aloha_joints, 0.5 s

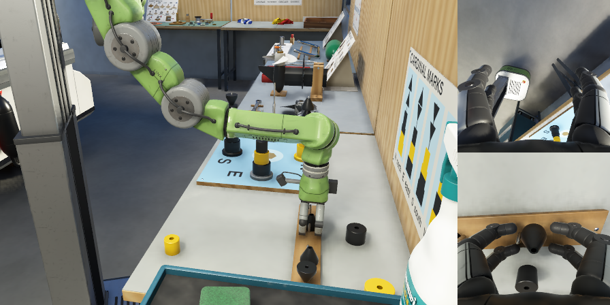R joints 20 22 7 57 148 103 62, 529 -362 13, 0 0 -100, 43 91 1, 45, tips 18 -31 131, 18 31 131, -18 31 131, -18 -30 131. L joints 82 -12 80 46 117 152 -132, 146 622 257, 0 0 -100, 97 23 0, 126, tips 18 74 147, 18 -74 147, -18 -74 147, -18 74 147. Torso joints 803. Base. Camera 158 -1181 598, 18 90 -40, 98 -20 -1
[1.423, -0.203, 1.395, 0.805, 2.037, 2.652, -2.297, 1.00, 0.018, 0.074, 0.147, 0.018, -0.074, 0.147, -0.018, -0.074, 0.147, -0.018, 0.074, 0.147, 0.356, 0.381, 0.120, 0.996, 2.583, 1.806, 1.088, 0.36, 0.018, -0.031, 0.131, 0.018, 0.031, 0.131, -0.018, 0.031, 0.131, -0.018, -0.030, 0.131, 0.803, 0.000, 0.000, 0.000]

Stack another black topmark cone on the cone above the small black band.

[1.423, -0.203, 1.395, 0.806, 2.037, 2.652, -2.297, 1.00, 0.018, 0.074, 0.147, 0.018, -0.074, 0.147, -0.018, -0.074, 0.147, -0.018, 0.074, 0.147, 0.358, 0.379, 0.120, 0.997, 2.585, 1.801, 1.089, 0.24, 0.018, -0.023, 0.131, 0.018, 0.021, 0.131, -0.018, 0.021, 0.131, -0.018, -0.020, 0.131, 0.803, 0.000, 0.000, 0.000]
